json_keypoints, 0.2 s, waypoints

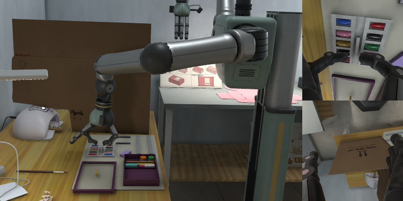R 279 -251 433, 0 0 -100, 0 100 0, 126, tips 0 -75 145, 23 74 147, 0 74 147, -23 74 147. L 594 183 39, 9 0 -100, -99 -9 -9, 18, tips 0 20 129, 23 -98 133, 0 -16 130, -23 -102 129. Base. Camera 385 1426 565, 1 -96 -27, -100 -2 3
{"right": {"points": [279.1, -251.2, 552.9, 278.8, -324.1, 432.8, 278.8, -178.0, 433.0], "thumb": [0.0, -75.3, 145.1], "index": [23.0, 73.6, 146.7], "middle": [0.0, 73.6, 146.7], "ring": [-23.0, 73.6, 146.7]}, "left": {"points": [582.6, 182.3, 158.3, 575.1, 181.1, 37.1, 612.6, 184.4, 40.6], "thumb": [0.0, 19.9, 128.9], "index": [23.0, -98.3, 132.9], "middle": [0.0, -15.5, 130.3], "ring": [-23.0, -102.5, 128.9]}, "base": [0.0, 0.0, 0.000]}

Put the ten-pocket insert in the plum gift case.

{"right": {"points": [279.2, -250.9, 552.9, 279.0, -323.9, 432.9, 279.0, -177.8, 432.9]}, "left": {"points": [576.8, 175.1, 157.3, 572.6, 174.3, 36.3, 605.6, 177.1, 39.6], "thumb": [0.0, 16.4, 128.9], "index": [23.0, -103.1, 128.5], "middle": [0.0, -14.7, 130.3], "ring": [-23.0, -102.6, 128.8]}, "base": [-0.1, 0.1, 0.000]}
